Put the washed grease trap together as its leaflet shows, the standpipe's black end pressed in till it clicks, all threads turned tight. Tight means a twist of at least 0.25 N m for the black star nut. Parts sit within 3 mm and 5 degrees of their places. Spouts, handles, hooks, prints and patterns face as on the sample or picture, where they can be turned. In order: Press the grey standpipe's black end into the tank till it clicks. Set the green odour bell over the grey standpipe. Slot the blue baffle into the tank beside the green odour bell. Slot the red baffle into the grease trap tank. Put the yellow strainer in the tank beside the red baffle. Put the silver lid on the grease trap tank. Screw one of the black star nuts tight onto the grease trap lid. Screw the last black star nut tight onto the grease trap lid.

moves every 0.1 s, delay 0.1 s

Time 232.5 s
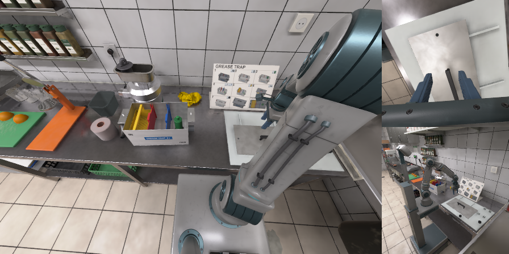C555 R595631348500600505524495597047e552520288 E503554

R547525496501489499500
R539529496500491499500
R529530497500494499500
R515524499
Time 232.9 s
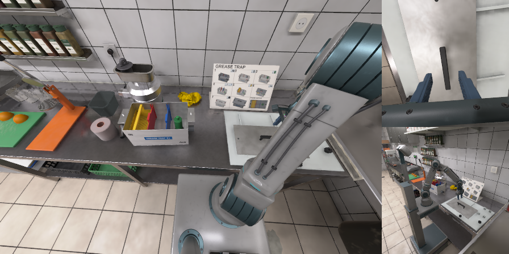C555 R614642346500600506508494599047e564526297 E503554

R506516500501499499500
R501508500
hold
hold
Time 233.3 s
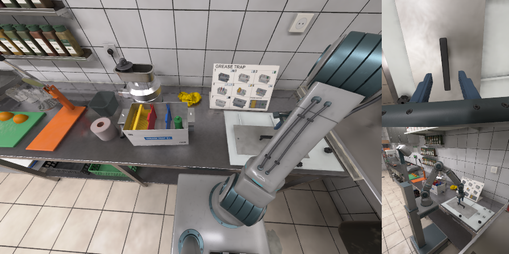C555 R619650346501600507505493600047e569529301 E503554

hold
hold
R500504500
R500510501
R500519502500500501500
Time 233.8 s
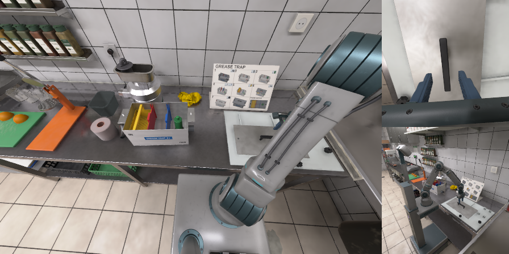C555 R619651346501600507505493600047e570529302 E503554

R500525502
R501526502e510513515
R500523502
R499517501
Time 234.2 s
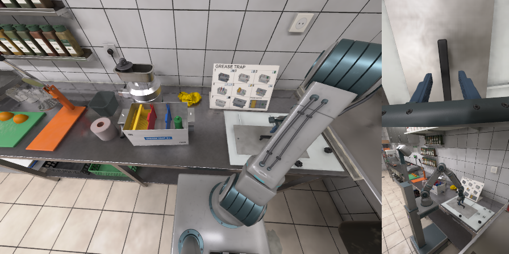C555 R619661347500600507505493600047e574534307 E503554

R500511500
R500505500
hold
hold
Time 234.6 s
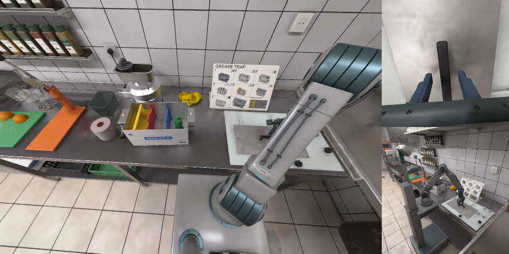C555 R619665347500600507505493600047e576536309 E503554

R500500500500500500460
R500500500500500500460
R500500500500500500460
R500500500500500500484
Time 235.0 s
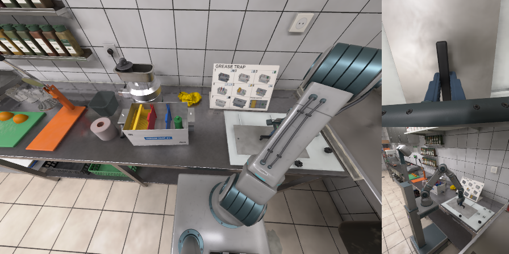C555 R619665347500600507505493600015e576536309 E503554

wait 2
R500497500
R500492500
R500484500
R501472500500500500500
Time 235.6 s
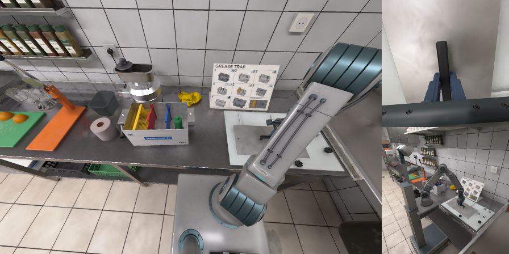C555 R618665347500600507505493600016e576536309 E503554

R501470500
R500472500
R499481499
hold
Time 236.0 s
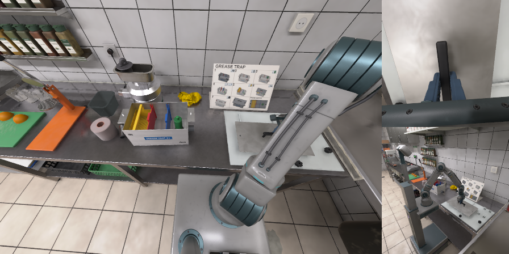C555 R619655347500600506505494600016e572532305 E503554

hold
hold
hold
R499489500
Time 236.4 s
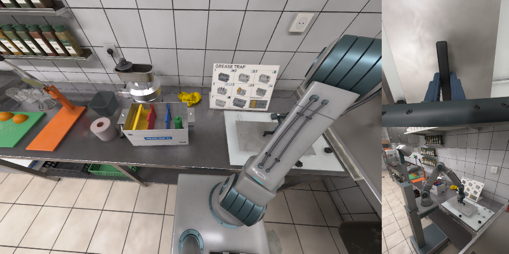C555 R618654347500600507505493600016e571531304 E503554

R498482500
R493471500
R487462501
R476456503
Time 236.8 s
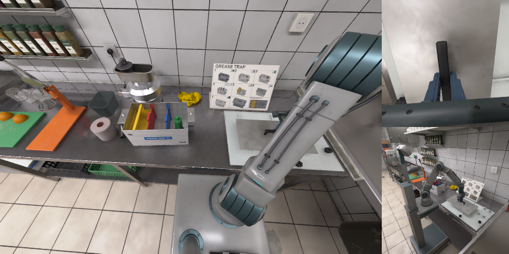C555 R617648347500600506505494600016e568529301 E503554

R467456503500499500500
R460459504
R456463505500499500500
R453468505500498500500
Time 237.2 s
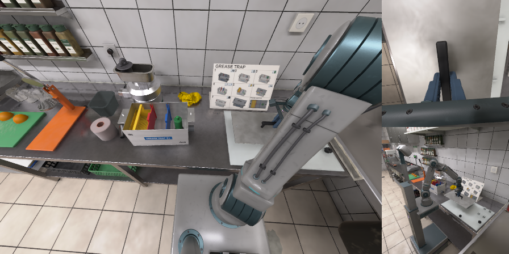C555 R605631349500600506505494600016e556522291 E503554

R450472505
R450474505
R449476505500499500500
R448478506499498500500
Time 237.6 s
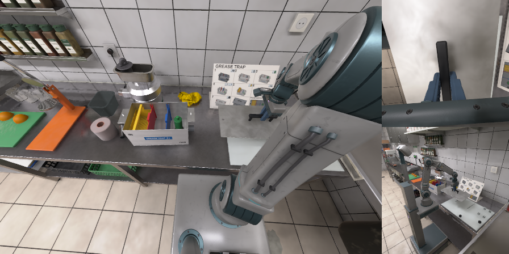C555 R584620351500600505504495600016e547518280 E503554

R447479506
R448481506
R447482505500498501500
R446484506
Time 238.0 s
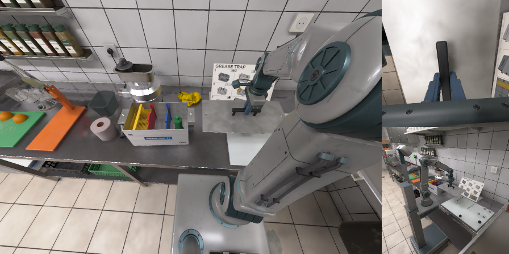C555 R562613353501600504503496600016e542517273 E503554

R446485507
R447486506500499500500
R446487505499498500500
R446488506
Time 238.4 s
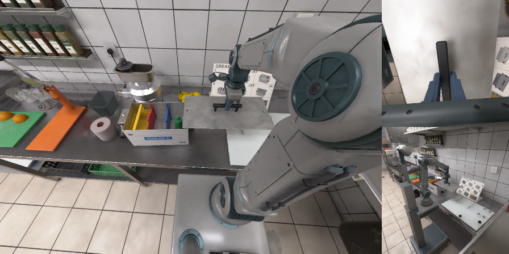C555 R539608356501600503502497600016e539516271 E503554

R446489507500498501500
R446490506
R445492505500498501500
R445493506499498501500
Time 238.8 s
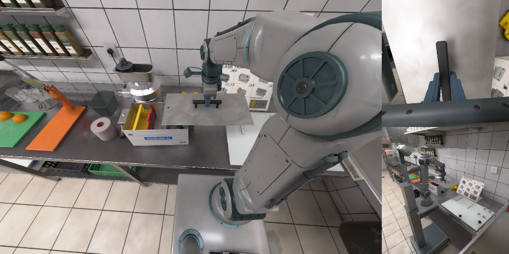C555 R515605358501600502500498600016e537517276 E503554

R446494506
R447495506
R446497506500498501500
R446499505
